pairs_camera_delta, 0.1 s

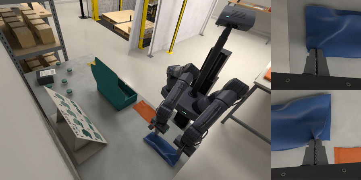R 141 283 953, -10 72 69, -67 -56 49, 2. L 263 380 870, -10 71 69, -67 -57 49, 2. Base. Camera 885, 10 -72 -69

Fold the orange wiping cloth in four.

R: position x=+0 y=+1 z=+3 rotation rx=+0.1 ry=+0.1 rz=+0.1 grip=-2 | L: position x=+1 y=+1 z=+2 rotation rx=-0.1 ry=+0.1 rz=-0.2 grip=-2 | base forward=+0 left=+0 turn_left=+0.0
